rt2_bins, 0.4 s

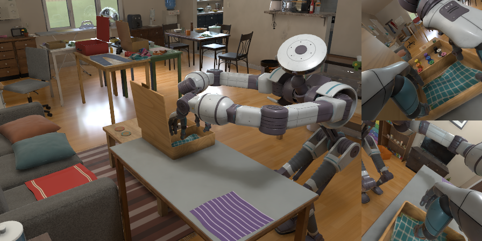R 639 -243 127, 0 0 -100, -20 98 0, 59, tips 22 18 153, 30 97 154, 5 98 154. L 810 -208 130, 2 1 -100, -20 98 0, 54, tips 21 -21 153, 30 -95 155, 6 -96 155. Base. Camera 1440 1294 915, -36 -84 -40, -91 41 -3

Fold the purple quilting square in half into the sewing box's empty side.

0 115 192 128 128 128 128 115 128 126 128 128 130 128 128 130 128 115 192 128 128 128 128 121 128 130 128 128 126 128 128 126 128 128 128 128
